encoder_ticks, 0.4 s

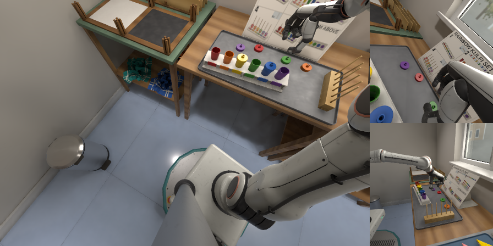R joints -8 18 84 11 57 -61, 698 184 117, 1 0 -100, 75 67 0, 34, tips 22 28 162, 22 105 163, 8 62 105, -14 57 93, -31 56 85. Torso joints 270. Base. Camera -15 192 550, 28 23 -93, 63 -78 0
1954,2250,3006,2172,2692,1355,34,22,28,162,22,105,163,8,62,105,-14,57,93,-31,56,85,270,0,0,2048

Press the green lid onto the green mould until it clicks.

2022,2400,2837,2213,2851,1071,34,21,28,161,22,105,163,8,62,105,-15,57,93,-30,56,85,270,0,0,2048
